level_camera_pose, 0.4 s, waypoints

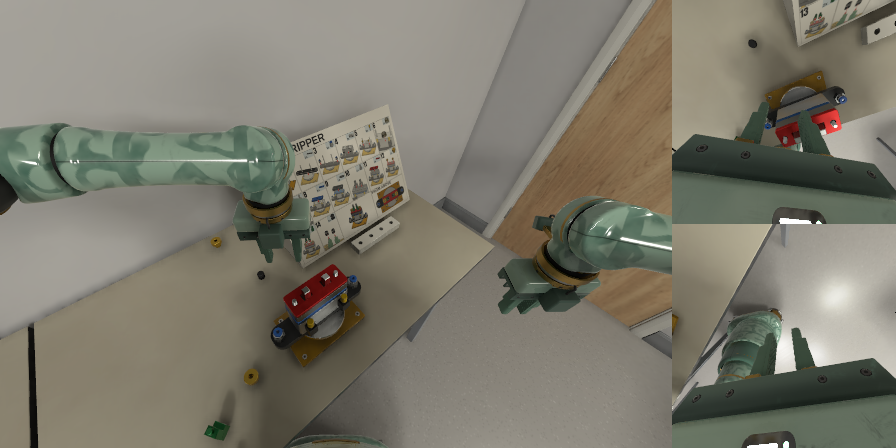R 321 451 207, 0 100 0, 100 0 1, 23. L -97 400 285, 0 100 1, 100 0 4, 42. Base. Head 0 48. Camera 593, 0 74 67, 100 0 0
R580613302500600500600500501023 L476600321500600501600500504042 B500500500 E500500

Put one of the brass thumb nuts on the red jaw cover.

L465605329499600500568500573042
